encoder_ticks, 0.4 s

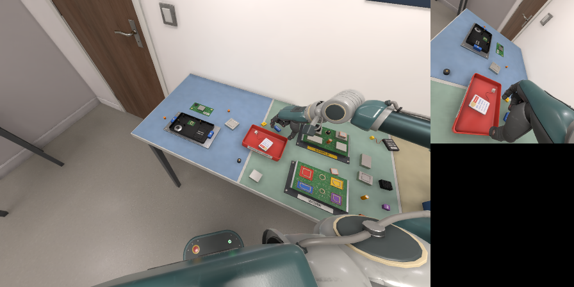R joints 42 94 -58 118 86 -39 -7, 438 -340 107, 2 -6 -100, 86 51 -1, 42, tips 15 8 125, 15 86 126, 6 44 74, -10 40 66, -21 39 60. Torso joints 730. Base. Head -11 57. Camera 122 -18 586, 54 -10 -84, -19 -98 0
2527,3118,1393,3388,3028,1608,1965,42,15,8,125,15,86,126,6,44,74,-10,40,66,-21,39,60,730,0,0,2048,1923,2691

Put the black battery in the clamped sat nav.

2507,3229,1353,3309,3125,1684,1866,47,15,4,125,15,89,126,6,44,74,-10,40,66,-21,39,60,730,0,0,2048,1923,2691
